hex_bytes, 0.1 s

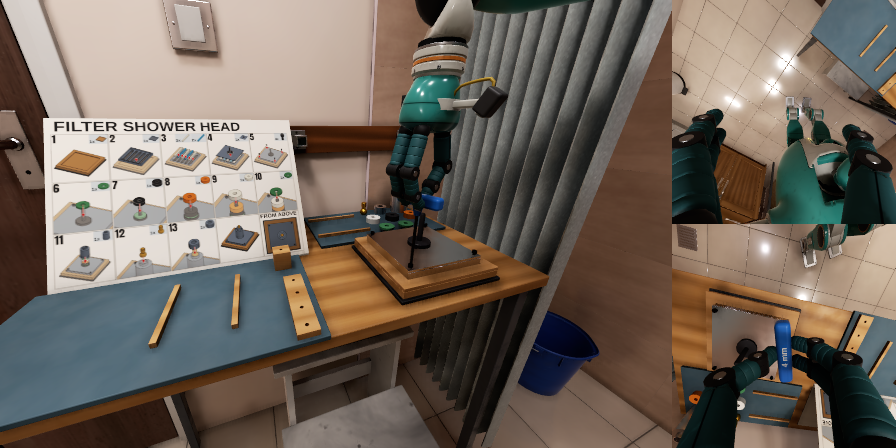R 120 92 336, -1 100 -1, -82 -1 -57, 10, tips 0 -14 145, 12 14 146, -12 14 146. L -298 -138 -91, 0 100 0, 62 0 78, 126, tips 0 75 145, 12 -74 147, -12 -74 147. Base. Head -52 22. Camera 251, 0 37 93, 100 0 0

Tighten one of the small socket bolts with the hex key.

7FE80D8007FE7FA539FFF800800800800800800800800800800800800800800800000800800800800800800800800800800800800800800
